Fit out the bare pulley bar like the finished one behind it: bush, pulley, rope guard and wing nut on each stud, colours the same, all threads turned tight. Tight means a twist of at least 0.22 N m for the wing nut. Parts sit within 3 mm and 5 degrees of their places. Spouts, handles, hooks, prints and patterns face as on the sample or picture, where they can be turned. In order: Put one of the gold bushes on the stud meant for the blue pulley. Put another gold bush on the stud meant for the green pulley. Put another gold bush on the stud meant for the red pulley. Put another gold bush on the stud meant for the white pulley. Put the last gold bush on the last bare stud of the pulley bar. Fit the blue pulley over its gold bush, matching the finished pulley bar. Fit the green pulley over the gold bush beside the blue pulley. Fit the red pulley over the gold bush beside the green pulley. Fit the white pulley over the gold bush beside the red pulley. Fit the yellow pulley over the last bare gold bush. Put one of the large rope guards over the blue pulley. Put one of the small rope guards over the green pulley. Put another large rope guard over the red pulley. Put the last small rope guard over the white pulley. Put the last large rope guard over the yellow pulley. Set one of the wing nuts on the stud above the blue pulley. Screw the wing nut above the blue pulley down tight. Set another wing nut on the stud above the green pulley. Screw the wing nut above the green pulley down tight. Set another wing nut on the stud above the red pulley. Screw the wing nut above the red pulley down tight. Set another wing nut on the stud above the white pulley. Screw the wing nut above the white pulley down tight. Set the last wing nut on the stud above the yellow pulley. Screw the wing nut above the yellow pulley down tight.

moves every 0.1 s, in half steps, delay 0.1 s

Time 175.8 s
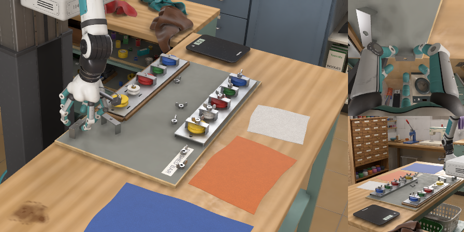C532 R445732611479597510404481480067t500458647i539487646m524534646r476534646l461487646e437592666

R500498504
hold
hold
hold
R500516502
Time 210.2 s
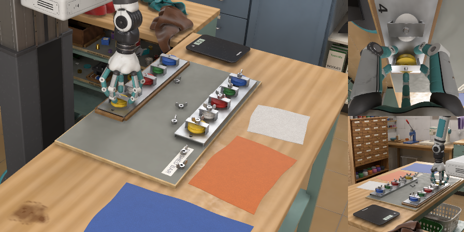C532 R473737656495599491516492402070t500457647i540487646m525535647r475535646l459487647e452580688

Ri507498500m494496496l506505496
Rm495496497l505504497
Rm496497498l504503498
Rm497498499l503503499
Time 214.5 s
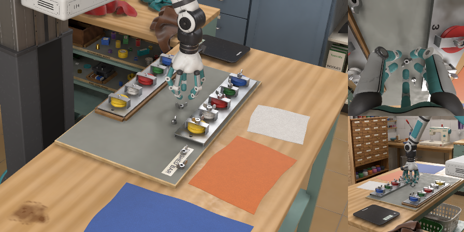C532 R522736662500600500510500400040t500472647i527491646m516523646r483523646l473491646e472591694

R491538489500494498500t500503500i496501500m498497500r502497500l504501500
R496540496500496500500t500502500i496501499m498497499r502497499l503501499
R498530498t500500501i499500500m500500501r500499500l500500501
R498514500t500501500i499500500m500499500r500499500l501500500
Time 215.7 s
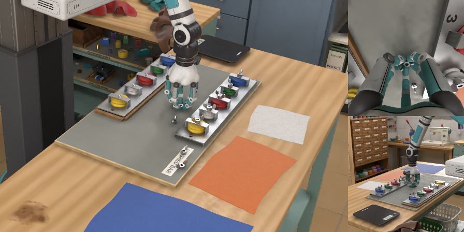C532 R521745659500600500514500401017t500486647i515495647m511514647r489514647l485495647e475596691

Rt500505496i491503494m493492494r507491494l509504494
Rt500508494i487505490m490487491r511487491l514505490
Rt500508495i487505491m490487491r511487491l513505491
Ri489505493l511505493
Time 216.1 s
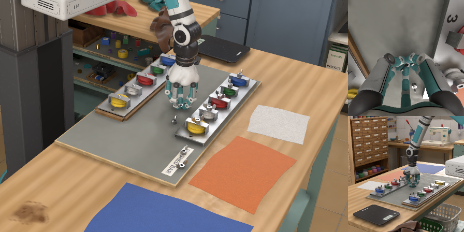C532 R521745660500600500514500401013t500489645i512495645m511513646r489513646l488496645e475596691

hold
Rm489489492
hold
hold
R498484500500498500500
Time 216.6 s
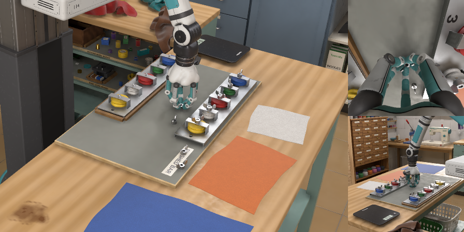C532 R521745660500600500514500401013t500489645i512496645m511512646r489512646l488496645e475596691

R496464502500492500500
R495438513500470500500
R493424527500448500500
R490430555500434500500
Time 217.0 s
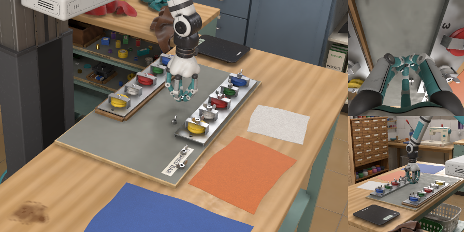C532 R520734662500600500534500406013t500489645i512496645m511512646r489512646l488496645e470588695

R485448582500430500500t500507495i490504494m488489491r512489491l510504494
R483470600500428500500
R483488604500428500500
R483498606500428500500
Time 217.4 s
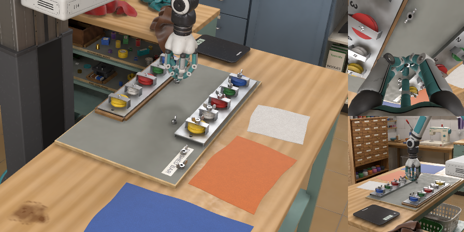C532 R517727682500600499577499436013t500489644i512495645m511512646r489512646l488496645e466579707

R481500607502428502500
R479498605502426502500
R481498605502426500500
R481498607502428500500
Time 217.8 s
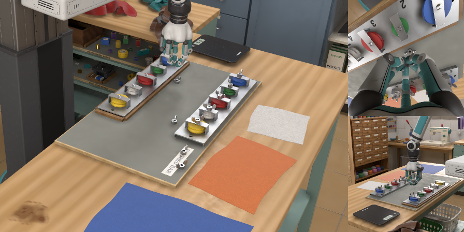C532 R514727705500600500599500486013t500489644i512495645m511512646r489512646l488496645e464576718

R481500605500430500500
R482504598500432500500
R483508588502438500500
R488516562502454500500t500508496i491504495m487489491r513489491l509504495
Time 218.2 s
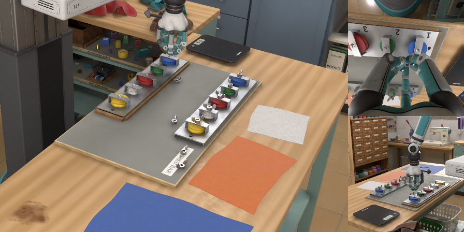C532 R511728726500600499594500535013t500489644i512495645m511512646r489512646l488496645e464574729

R493522531502472500500
R497514510502488500500
hold
R496498498
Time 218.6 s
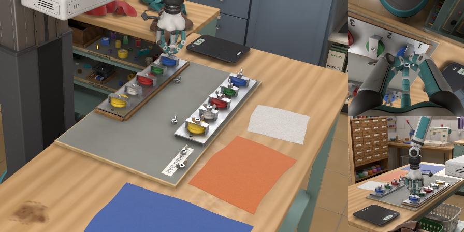C532 R510731731500600500588500547013t500489645i512495645m510513646r490513646l488495645e467576731

R496498498500500500500
hold
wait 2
R498500500
R498502498
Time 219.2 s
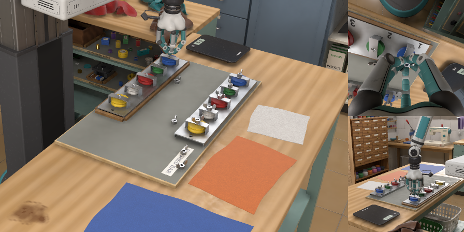C532 R510731731500600500588500547013t500489645i512495645m510513646r490513646l488495645e467576731

R498506498
R496510498
R496510500
R498506500
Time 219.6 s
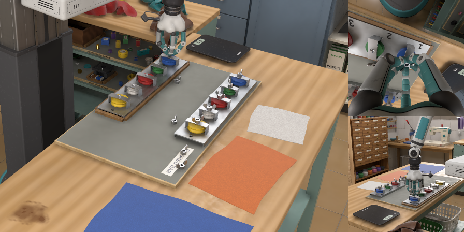C532 R510733731500600500588500547013t500489645i512495645m510513646r490513646l488496645e468577731

Rt500509494i492504495l508504495
hold
hold
R498500500500544500500t500511493i489506493m485487488r515486488l512506493
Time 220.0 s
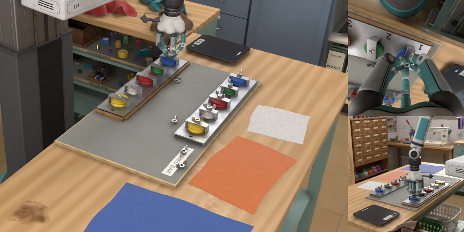C532 R510733731500600500588500547013t500489644i512495645m510513646r490513646l488495645e469577731

R496500502500588500500t500518487i479509485m480479480r520478479l521509485
R496500502500608500500t500521485i476510482m478476476r522475476l524510482
R498498502500610500500r522476476
R500498502500608500500m477477475r523476475
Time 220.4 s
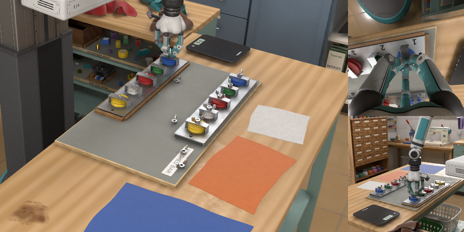C532 R510734731500600500598500478011t500491644i511496645m511511646r490512646l489496645e469577731

R500498502500608500500m476477476r523476476l523509482
R500498502500608498500r523477476
R500498502500608498500t500519486i478508483m478477477r520477477l522508483
R500498500502582500500t500509494i489504493m488489491r512488491l511504493
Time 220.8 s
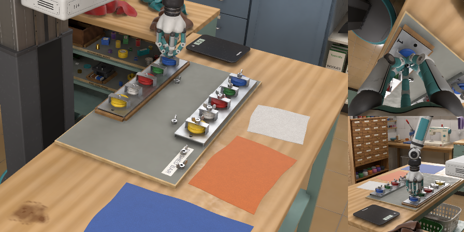C532 R510734732500600499553499415011t500491644i511496645m511511645r490512646l489496645e469578732

R500498498502538500500t500499500i499500500m500499500r500499500l500501500
Ri501500500m500501500r500501500l499500500
Rm500501500r500501500
R498500500500500500500t500500499i501501499m500501499r500500499l500501499
Rt500499499i501501499m500501499r500501499l499500499
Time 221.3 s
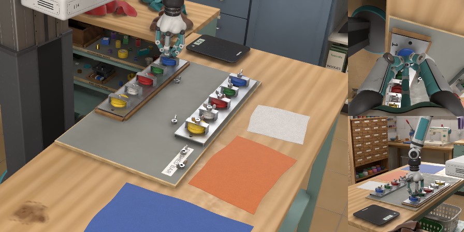C532 R510733732500600500538500407016t500488645i513494645m512513646r488513646l487495645e469578731

Rt500495500i506499500m503504500r497504500l494499500
Rt500489501i512498501m505509500r495509500l488497500
Rt500486502i518496501m506512501r493512500l482495501
Rt500485502i519495501m506512501r493511500
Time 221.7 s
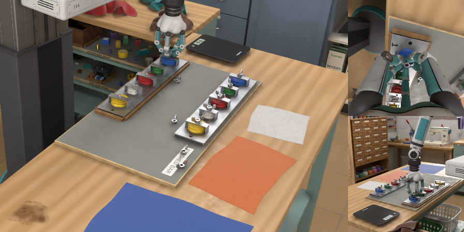C532 R511734732500600500538500407028t500481645i519493645m515518646r485518646l481494645e469578731

Rt500488502i511496501m505508501r495508501
Ri505498501m503504500r498504501l495499501
Ri500500501m501501500
Rt500499500m499500500r501500500l499500501
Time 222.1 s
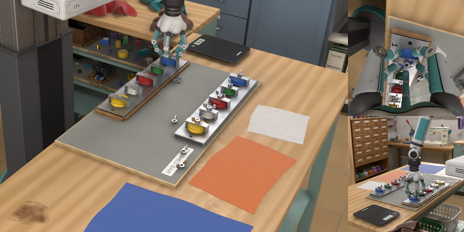C532 R511734732500600500538500407052t500467647i533489646m520528646r480528647l468490646e469578731

R498496498500482500500t500496499i502499500m501502500r498502500l497499500
R502494496500456500500t500493500i506498500m504505500r496505500l494498500
R505492493500438500500t500490500i509497500m506508500r494508500l491497500
R509492491500434500500
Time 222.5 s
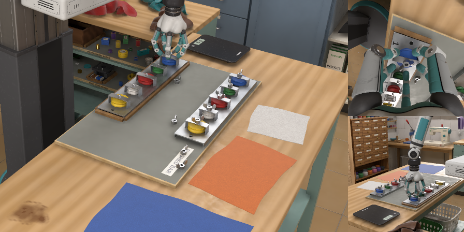C532 R511733731500600500556500417059t500462647i536488647m522530647r478530647l465489646e469577731

R515492488500436500500l495498500
R519494488500438500500
R526496497500456500500
R533496511500480500500
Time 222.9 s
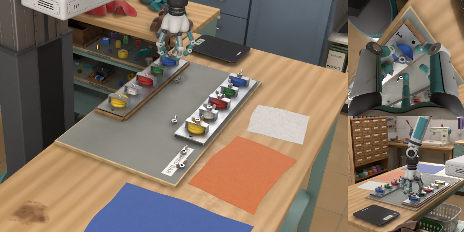C532 R515732729500600500587500451072t500456647i541486647m526536647r474536647l458487647e470578730

R537498510
R540498498
R532498480
R520498464
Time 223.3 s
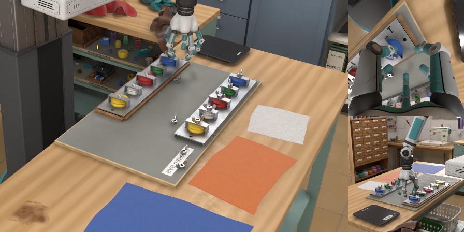C532 R524732730500600500589500455072t500456647i542486647m526536647r474536647l458487647e473581730

R501498458
R484498460t500503499
R467498471t500503499
R453500489t500502500
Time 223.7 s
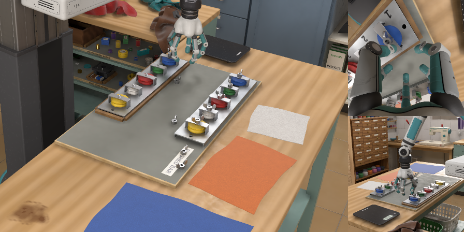C532 R524732722500600500589500454072t500457646i542486647m526536647r474536647l458487647e472580726

R455500509
R461500528t500498501
R480500538t500495501
R499500542t500494501
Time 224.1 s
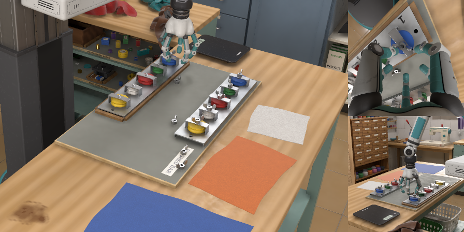C532 R516732725500600500589500455069t500460646i542486647m526536647r474536647l458487647e470578728

R520500534t500494501
R537498522
R540498502
R536498480
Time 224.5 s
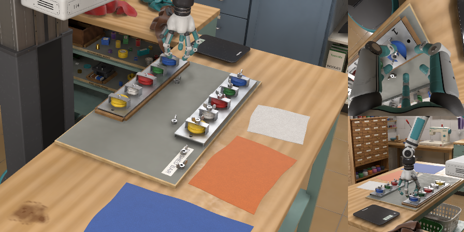C532 R521732731500600500589500455075t500452647i542486647m526536647r474536647l458487647e472580731

R522498465t500503499
R505498457t500505499
R484498460t500506499
R464498468t500505499
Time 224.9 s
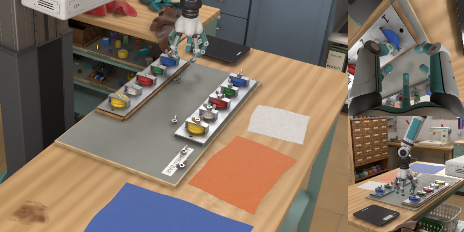C532 R525732724500600500589500454074t500453647i542486647m526536647r474536647l458487647e473581727

R454500487
R452500507
R463500526
R478500539t500496501
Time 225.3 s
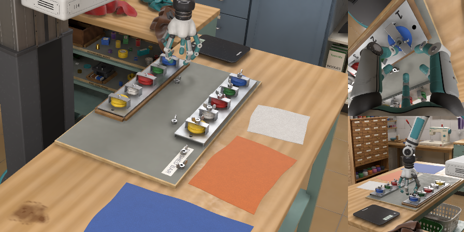C532 R517732723500600500589500455069t500460645i542486647m526536647r474536647l458487647e470579727

R499500542
R518498536t500495501
R532498521t500496501
R541498504
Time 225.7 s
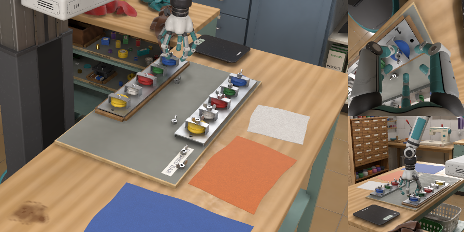C532 R518732730499600500589500455073t500455647i542486647m526536647r474536647l458487647e472580731

R537500484
R524498465t500503500
R507498457
R487498457t500506499
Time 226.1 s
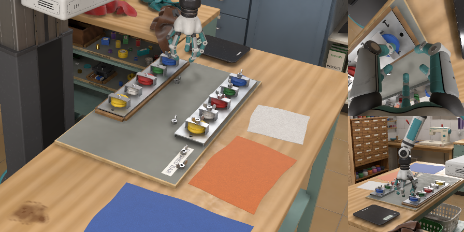C532 R525732726500600500589500455075t500451648i542486647m526536647r474536647l458487647e474582728

R467500469t500505499
R454500485t500503499
R452500505
R458498525
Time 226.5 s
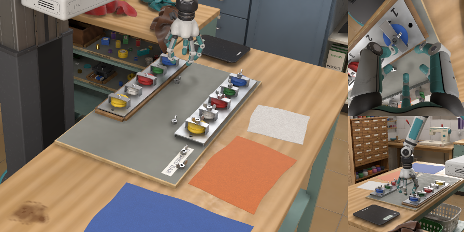C532 R520732721500600500589500454070t500460646i542486647m526536647r474536647l458487647e471579726

R476500537t500496501
R497500543t500495501
R518500536t500495501
R533498525t500496501
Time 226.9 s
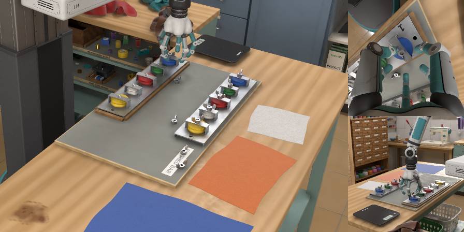C532 R517733729500600500589500455072t500457646i542486647m526536647r474536647l458487647e471579730

R539498504
R538498484
R527498467
R510498459t500504500
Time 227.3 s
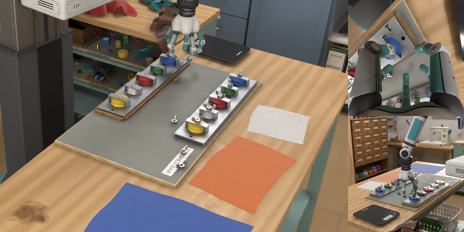C532 R525733729499600500589500455075t500451647i542486647m526536647r474536647l458487647e474582729

R488498459t500505499
R468500465t500506499
R456500483
R452500503
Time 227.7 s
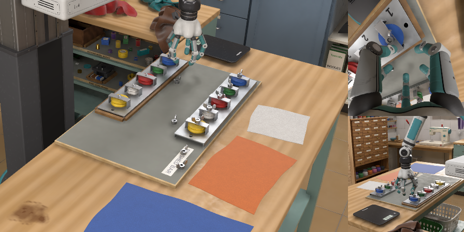C532 R522733721500600500589500454071t500458646i542486647m526536647r474536647l458487647e472580726

R458498523
R472500537t500496501
R494500541t500495501
R516500538t500497501i499500500
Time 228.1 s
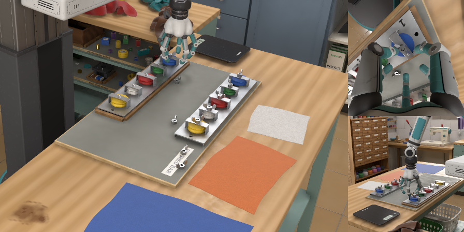C532 R516733726500600500589500455070t500459646i542486647m526536647r474536647l458487647e471579729

R509498525t500501500i498501500m499498500r501498500l502501500
R481498510t500501500i499500500m499500500r500499500l501500500
R464500502500486498500i496501500m498497500r502497500l503501500
R460500500500466500500t500499500i495502500m497496500r503496500l505501500
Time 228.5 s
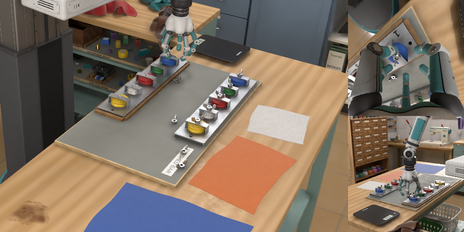C532 R515733731500600500590500456070t500458647i540487647m525535647r474535647l459487647e470578731

R472500499500452500500i495502500
R488502499500448500500i495502500m497496500r503496500l505501500
R496502498500446500500i496501500m497496500r503496500l504502500
R498502500500446500500t500505499i494502498m497495498r504495498l505502498
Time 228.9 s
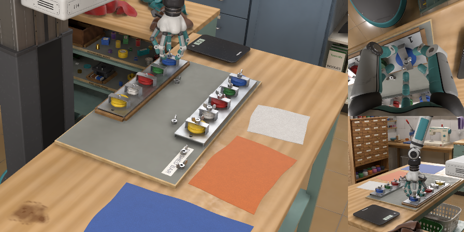C532 R511734731500600499599500489063t500457647i535489647m522531647r478530647l464488647e469578731

R498500498500448500500t500515495i483506492m490486493r511486493l517506493
R498498498500448500500t500503500i499500500m499499500r501499500l501500500
R498498500500462500500t500502501i504499502
R498498500500482500500t500499501i502499502m501501502r499501502l499500502
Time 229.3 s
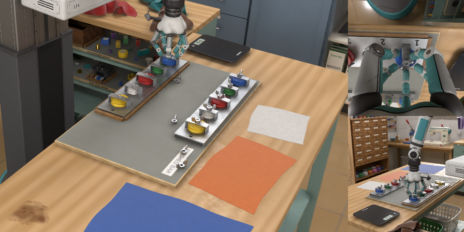C532 R511734731500600500596500527045t500465645i526492644m517523644r484523644l473491644e469578731

Rt500511496i487504494m491488494r508488494l514505494
Rt500500501i503499501m501502501r498502501l498499501
Rt500496502i504499502m502503502r498503502l496499502
R496498500t500497503i505498504m503504504r497504504
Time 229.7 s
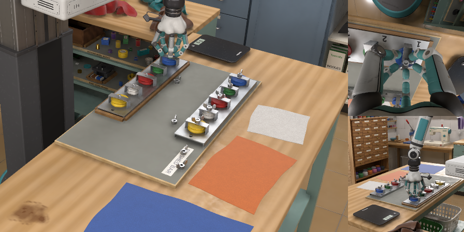C532 R511734731500600500595500531040t500468645i525492644m515521644r485521644l474491645e469578731

Rt500504500i496501501m498497501r502497501
Rt500509500i491503500m495493500r505493500
Rt500511500i489504500m494491500r507491500
Rt500511500i489504500m493491500r507491500
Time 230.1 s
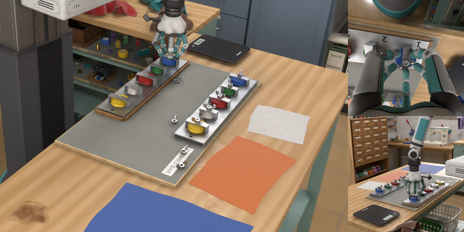C532 R511734731500600500595500531037t500471646i524492647m515520646r485520647l470490646e469578731

Rt500511500i489504500m493490500r507490500
Rt500511500i494502500m497495500r503495500
Rt500508500i493503499m497495500r503495500
Rt500505500m500499499r500500499
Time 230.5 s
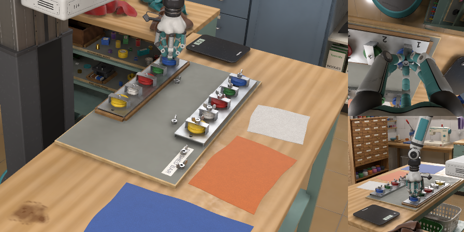C532 R511734731500600500595500531015t500484647i516494648m509513647r491512648l470490646e469578731

Rt500503498i493503496m496495497r504495497l504501499
Rt500508495i487506492m492489492r509489492l511503496
Rt500512492i481508487m488483487r513483487l518506492
R498498498500516500500t500513492i481508487m487482487r513482486l517505492
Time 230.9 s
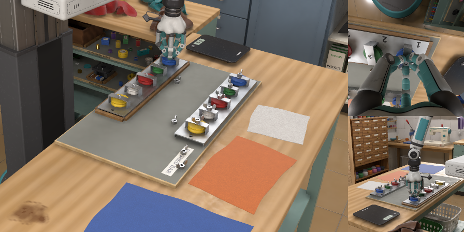C532 R511734731500600500595500531012t500486646i512494647m508511647r492512647l475492645e469578731

R498498498500540500500i482509488m487483487l513505493
R500498498500562500500i483509488l510505494
R500498498500574498500i484511488r511482487l499504500
R498498498500580498500i485512489r511481487l496503502
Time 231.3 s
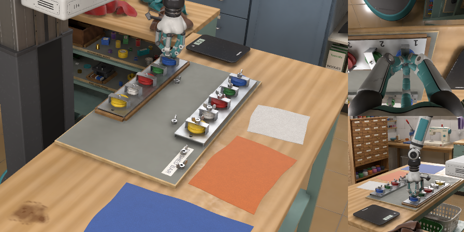C532 R511734731500600500600500499011t500487646i510493646m509510646r493512647l485493640e470578731

R498496496500582500500
R498498496502582500500i485514488m486484486l498504501
R498498496502582500500i485515488m486484487r511480486
R496498496500582500500i487517488m486484486r510480486l500502500
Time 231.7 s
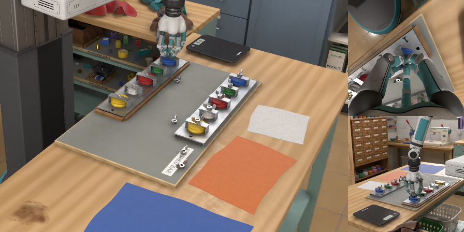C532 R511734731500600500583500444010t500487646i509491646m508509646r494513647l482495642e469578731

R496498496500582500500i488519489
R496496496500582500500i489521489m486485487r508479486
R496496496500584500500m486486488r508478486l500499500
R496498496500584500500i490521489r507478486l506501496
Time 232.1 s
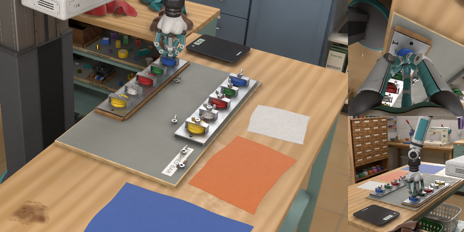C532 R511734731500600500538500408010t500488645i508490645m509509646r495513647l482496642e469578731

R496498496500584500500m485487488r506477486
R496498496502584500500i491522490m484488488r504476486l505501497
R496498496502584500500i492522490m483487487r503475485
R498498496502570500500i492523491l500500501
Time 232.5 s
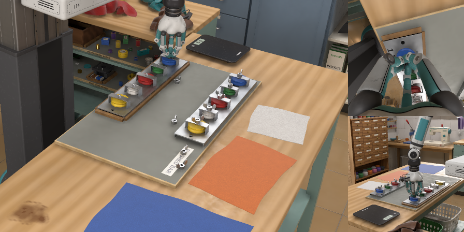C532 R511734731500600500480500402011t500488645i508488645m511508646r496514647l488496638e469578731

R498498498500484500500m481488487r503475486
Rr502474485
Rt500509495m480488486
Rt500510494r506476485l502499499
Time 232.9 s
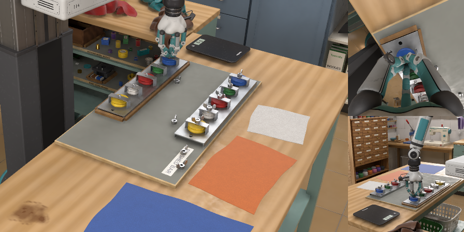C532 R511734731500600499481499402010t500489645i507490645m509509646r491512647l487496640e469578731

Ri493521491
R494500499502500500500t500507496i492511494m489490492r506483490
R494500499502486500500t500502499i498504499m497497498r501495498l500501500
R492500499500472500500t500499500i501500500m501500500r500501500l499501500
R492500499500464500500m501501500r500501500l498501501
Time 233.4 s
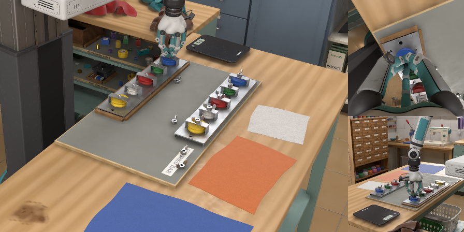C532 R511734731500600500489500401011t500488645i507489645m509509646r491512647l488495639e469578731

R494498499500466500500t500501499i500501499m500500499r501500499l499501500
R494498499502480500500t500501499i498500499m499499499r500499499l498501500
Rt500499500i500499499m500501500r499501500l496501501
R496498498500498500500t500494499i505499499m503505499r495506499l490500502
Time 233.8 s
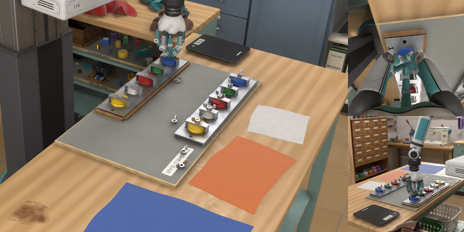C532 R511734731501600500508500400014t500486646i511489646m510512646r491513647l487494639e469578731

Rt500489500i512500499m507510499r493509499l480497505
Rt500487501i514499500m509514500r492510500l472495506
Rt500488502i515501501m507511501r494509501l473493505
Rt500492501i510501501l489496503
